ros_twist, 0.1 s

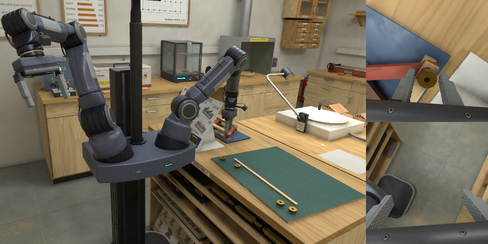R 255 -389 441, 35 20 -91, 50 -86 0, 110. L -74 598 76, 1 0 -100, 43 -90 0, 38. Base. Camera 1159 -488 675, -80 50 -33, 51 86 4

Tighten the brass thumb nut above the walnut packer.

right_twist: {linear: {x: 0.000, y: 0.000, z: 0.000}, angular: {x: 0.00, y: 0.00, z: 0.00}}
right_gripper: {position: 0.110}
left_twist: {linear: {x: 0.002, y: -0.007, z: 0.000}, angular: {x: 0.01, y: -0.02, z: 2.08}}
left_gripper: {position: 0.038}
cmd_vel: {linear: {x: 0.000, y: 0.000}, angular: {z: 0.00}}
